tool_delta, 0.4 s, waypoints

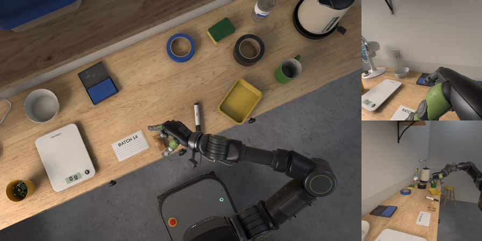R -66 1140 67, -68 65 -33, -48 -7 87, 59, tips 16 -2 113, 17 97 110, 6 50 74, -12 46 66, -26 44 62. Camera 1344, 1 99 11, 100 -1 0

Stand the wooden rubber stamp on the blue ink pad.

R473509508491505493482t500513500i499487503m500500497r500501498l500500497
